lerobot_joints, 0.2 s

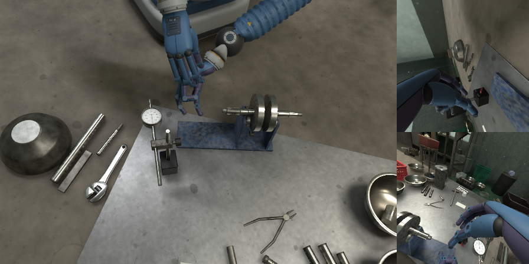R joints 20 29 -8 129 6 -75 68, 634 -293 319, 24 33 -91, 81 -59 0, 35, tips 15 17 144, 23 66 143, 6 66 142, -11 67 137. L joints 78 10 -106 84 -21 -15 15, 621 -293 122, 68 -39 -62, 46 89 -6, 21, tips 15 -15 144, 15 -66 143, 7 -37 77, -8 -32 70. Torso joints 23. Camera 1029 -570 865, -39 30 -87, 49 87 8
{"right_j1.pos": 20.1, "right_j2.pos": 29.1, "right_j3.pos": -8.1, "right_j4.pos": 129.0, "right_j5.pos": 6.3, "right_j6.pos": -75.2, "right_j7.pos": 68.2, "right_grip.pos": 30, "right_thumb_x.pos": 14.8, "right_thumb_y.pos": 16.6, "right_thumb_z.pos": 144.4, "right_index_x.pos": 23.0, "right_index_y.pos": 66.2, "right_index_z.pos": 142.5, "right_middle_x.pos": 6.1, "right_middle_y.pos": 66.2, "right_middle_z.pos": 142.2, "right_ring_x.pos": -10.6, "right_ring_y.pos": 66.5, "right_ring_z.pos": 136.9, "left_j1.pos": 78.1, "left_j2.pos": 10.3, "left_j3.pos": -106.4, "left_j4.pos": 84.2, "left_j5.pos": -20.6, "left_j6.pos": -15.2, "left_j7.pos": 14.8, "left_grip.pos": 18, "left_thumb_x.pos": 15.5, "left_thumb_y.pos": -15.2, "left_thumb_z.pos": 144.4, "left_index_x.pos": 14.6, "left_index_y.pos": -65.9, "left_index_z.pos": 142.6, "left_middle_x.pos": 6.5, "left_middle_y.pos": -37.4, "left_middle_z.pos": 76.6, "left_ring_x.pos": -8.5, "left_ring_y.pos": -31.7, "left_ring_z.pos": 70.2, "t1.pos": 22.9}

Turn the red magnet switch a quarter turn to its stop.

{"right_j1.pos": 20.1, "right_j2.pos": 29.1, "right_j3.pos": -8.1, "right_j4.pos": 129.1, "right_j5.pos": 6.3, "right_j6.pos": -75.1, "right_j7.pos": 68.2, "right_grip.pos": 30, "right_thumb_x.pos": 14.9, "right_thumb_y.pos": 16.5, "right_thumb_z.pos": 144.4, "right_index_x.pos": 23.0, "right_index_y.pos": 66.2, "right_index_z.pos": 142.6, "right_middle_x.pos": 6.1, "right_middle_y.pos": 66.7, "right_middle_z.pos": 142.4, "right_ring_x.pos": -10.6, "right_ring_y.pos": 66.6, "right_ring_z.pos": 136.9, "left_j1.pos": 76.0, "left_j2.pos": 5.5, "left_j3.pos": -106.2, "left_j4.pos": 75.4, "left_j5.pos": -25.8, "left_j6.pos": -9.1, "left_j7.pos": 11.0, "left_grip.pos": 16, "left_thumb_x.pos": 14.4, "left_thumb_y.pos": -16.6, "left_thumb_z.pos": 144.4, "left_index_x.pos": 14.5, "left_index_y.pos": -65.8, "left_index_z.pos": 142.6, "left_middle_x.pos": 6.7, "left_middle_y.pos": -36.0, "left_middle_z.pos": 77.7, "left_ring_x.pos": -8.5, "left_ring_y.pos": -32.0, "left_ring_z.pos": 70.5, "t1.pos": 22.8}
